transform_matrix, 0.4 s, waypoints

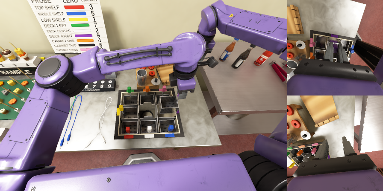R 550 -300 217, 0 0 -100, -5 -100 0, 46. L 362 -185 231, -2 -19 -98, -100 6 1, 16. Base. Head -6 57. Camera 120 -7 621, 54 -5 -84, -10 -100 0
right matrix: 0.999 -0.054 -0.002 0.550 -0.054 -0.999 -0.003 -0.300 -0.002 0.003 -1.000 0.217; gripper: 0.046
left matrix: -0.060 -0.998 -0.018 0.362 -0.979 0.063 -0.195 -0.185 0.196 0.006 -0.981 0.231; gripper: 0.016
base: 0.000 0.000 0.000
head: -0.100 1.000

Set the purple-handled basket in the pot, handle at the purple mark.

right matrix: 0.999 -0.054 -0.002 0.550 -0.054 -0.999 -0.003 -0.300 -0.002 0.003 -1.000 0.218
left matrix: -0.060 -0.998 -0.018 0.363 -0.979 0.062 -0.194 -0.185 0.195 0.006 -0.981 0.178; gripper: 0.000
head: -0.101 0.999
